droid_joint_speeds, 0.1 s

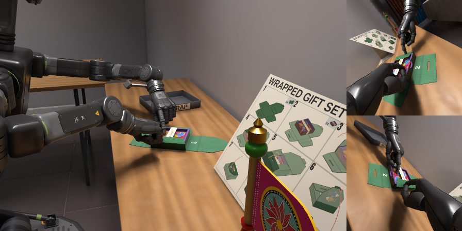R joints 101 87 -95 129 62 -37 31, 480 -286 786, 21 10 -97, 88 40 23, 0, tips 33 78 95, 26 105 123, 5 40 64, -10 38 59, -22 37 55. L joints 92 13 -78 74 100 -52 -34, 568 -117 773, 2 -21 -98, -8 98 -21, 0, tips 33 -78 95, 29 -110 121, 6 -40 64, -10 -38 58, -22 -37 55. Torso joints 128. Base. Camera 299 -1102 1211, 28 89 -35, 95 -31 -2

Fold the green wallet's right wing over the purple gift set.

[-0.01, -0.14, 0.03, -0.02, -0.11, -0.06, 0.16, 1.00, 0.000, 0.000, 0.000, 0.000, 0.000, 0.000, 0.000, 0.000, 0.000, 0.000, 0.000, 0.000, 0.000, 0.000, 0.000, 0.00, 0.00, 0.00, 0.00, 0.00, 0.00, 0.00, 1.00, 0.000, 0.000, 0.000, 0.000, 0.000, 0.000, 0.000, 0.000, 0.000, 0.000, 0.000, 0.000, 0.000, 0.000, 0.000, 0.000, 0.000, 0.000, 0.00]
